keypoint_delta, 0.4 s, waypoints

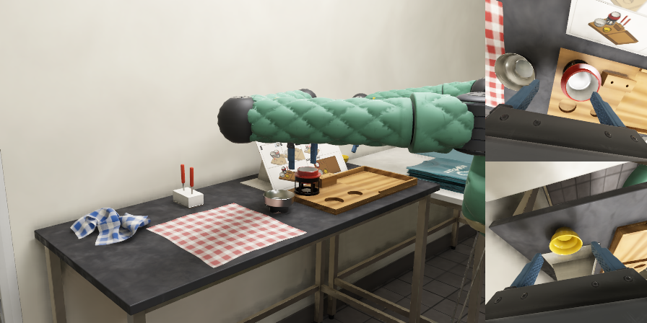R 434 506 2155, -37 88 -31, 66 1 -75, 92. L 200 448 1684, 0 100 0, 75 0 66, 98. Base. Camera 583, 0 25 97, 100 1 0

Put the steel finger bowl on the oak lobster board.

R499499499 L423511410509501506491500490 B500500499
